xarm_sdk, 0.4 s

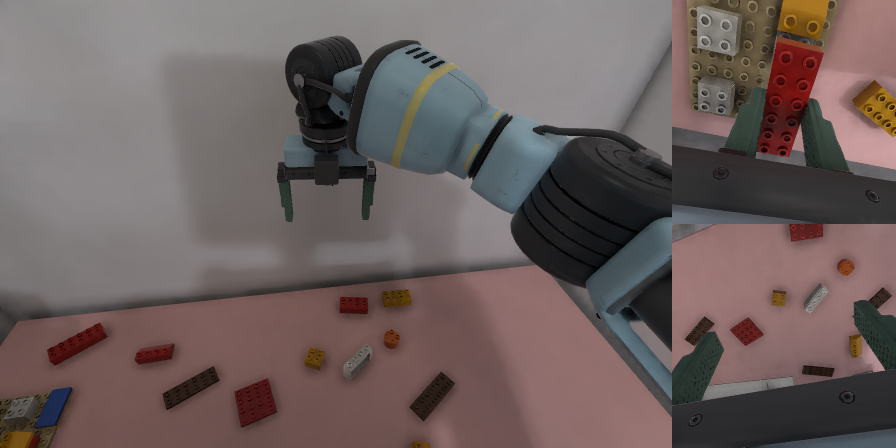R 594 -4 314, 0 0 -100, 0 -100 0, 110. L 364 561 70, 0 0 -100, -99 -12 0, 31. Base. Camera 175 -3 632, 77 -3 -63, -3 -100 0
right.set_servo_cartesian([593.8, -3.9, 313.6, 180.0, 0.3, 0.0])
right.set_gripper_position(850)
left.set_servo_cartesian([364.2, 560.7, 69.5, -179.8, 0.2, -82.9])
left.set_gripper_position(236)
base.move(0.0, 0.0, 0.0)

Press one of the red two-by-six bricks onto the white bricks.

right.set_servo_cartesian([593.9, -3.8, 313.4, 180.0, 0.3, 0.0])
left.set_servo_cartesian([363.2, 558.1, 51.4, -179.8, 0.2, -83.0])
left.set_gripper_position(1)
